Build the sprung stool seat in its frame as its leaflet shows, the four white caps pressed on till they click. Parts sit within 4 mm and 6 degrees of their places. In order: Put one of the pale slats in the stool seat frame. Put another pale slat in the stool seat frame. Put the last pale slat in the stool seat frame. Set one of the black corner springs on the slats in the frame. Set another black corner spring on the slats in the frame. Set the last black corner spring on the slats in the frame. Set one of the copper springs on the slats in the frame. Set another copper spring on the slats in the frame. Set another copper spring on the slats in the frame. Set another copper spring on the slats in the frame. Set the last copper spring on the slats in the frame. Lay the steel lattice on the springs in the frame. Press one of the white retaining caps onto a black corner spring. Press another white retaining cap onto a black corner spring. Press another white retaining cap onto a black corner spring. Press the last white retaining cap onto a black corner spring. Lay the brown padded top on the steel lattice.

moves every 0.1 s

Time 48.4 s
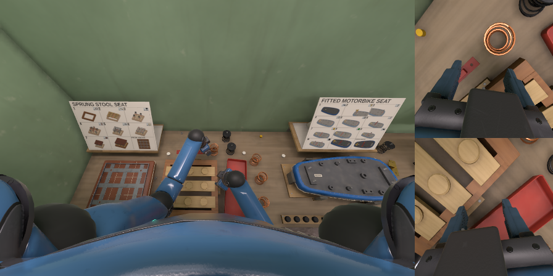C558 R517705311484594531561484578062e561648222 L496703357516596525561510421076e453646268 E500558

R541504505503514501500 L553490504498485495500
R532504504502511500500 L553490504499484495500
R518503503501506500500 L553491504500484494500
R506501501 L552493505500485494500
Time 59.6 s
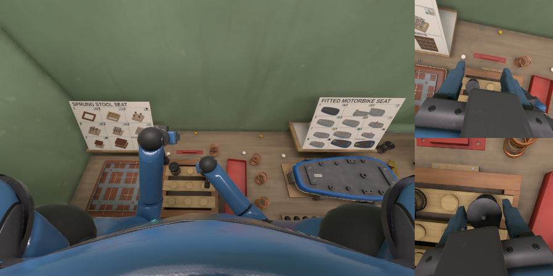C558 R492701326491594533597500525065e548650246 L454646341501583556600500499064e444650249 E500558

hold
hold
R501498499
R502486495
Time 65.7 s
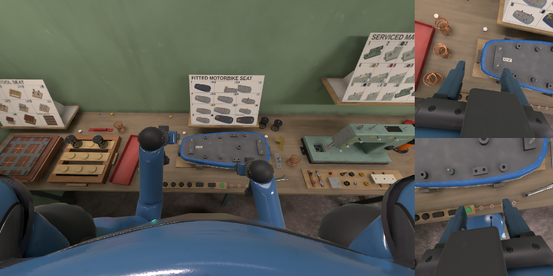C558 R539669313500591540600500500064e556647218 L454646342500583556600500499064e443650250 E500558

B495481500
B496484500
B496487500
B497490500
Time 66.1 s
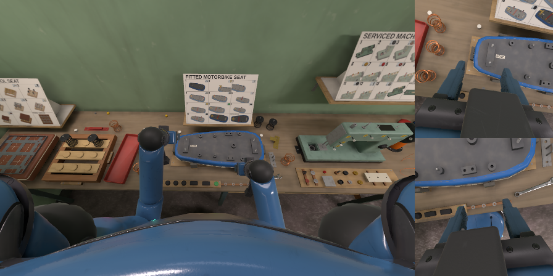C558 R539669313500592540600500500064e556647218 L454646342500583556600500499064e443650250 E500558

B498494500
hold
B500497500
B501491500
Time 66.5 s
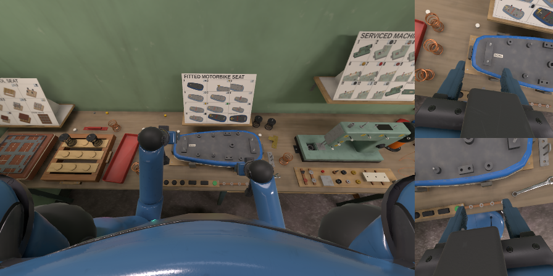C558 R539669313500591540600500500064e557647218 L454646342501583556600500499064e444650250 E500558

B501484500
B501477500
B501471499
B501464499
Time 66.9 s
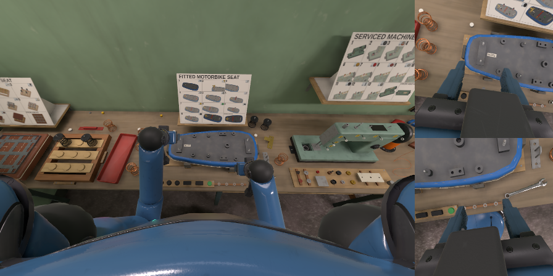C558 R539669313500592540600499500064e557647218 L454646342501583556600500499064e444650250 E500558

B501459500
B501455500
B501451500
B501447500
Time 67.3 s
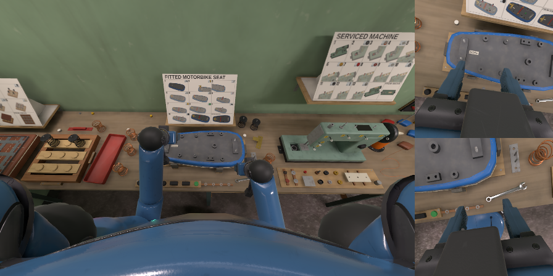C558 R539669313500592540600499500064e557647218 L454646342501583556600500499064e444650250 E500558

B502445499
B502444499
B502443499
B502443500
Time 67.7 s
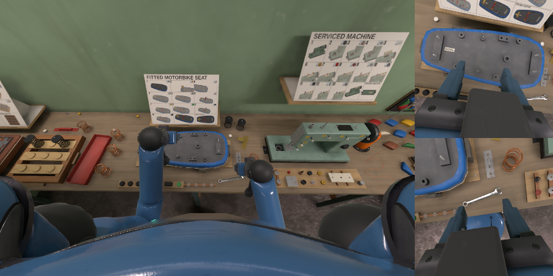C558 R539669313500592540600500500064e556647218 L454646342500583556600500499064e443650250 E500558

B502445500
B501447499
B501450499
B501453500
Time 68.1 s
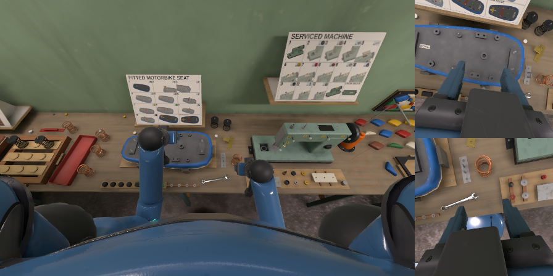C558 R539669313500592540600500500064e556647218 L454646342500583556600500499064e443650250 E500558

B501458500
B501464500
B501470500
B501475499
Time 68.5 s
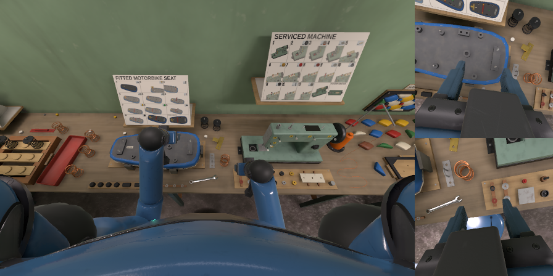C558 R538669313500592540600500500064e555647218 L454646342500583556600501499064e443650250 E500558

B501482499
B500490500
hold
hold
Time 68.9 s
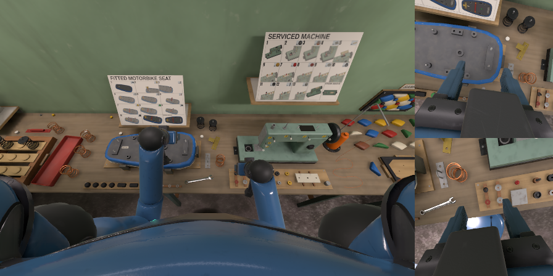C558 R538669313500592540600500500064e555647218 L453646342500583556600501499064e443650250 E500558

hold
hold
hold
hold
